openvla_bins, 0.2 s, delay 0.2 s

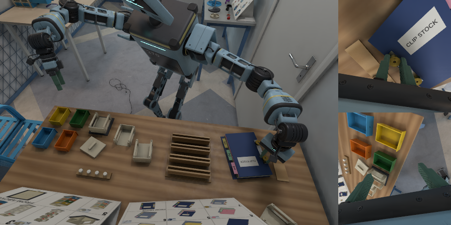R -544 -139 900, 15 87 47, -38 -39 84, 100. L 426 200 790, -2 63 78, -61 -62 49, 22. Base. Camera 1583, 2 -63 -78

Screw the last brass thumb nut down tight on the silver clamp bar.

128 128 128 128 128 128 232 128 128 128 127 179 190 0 128 128 128
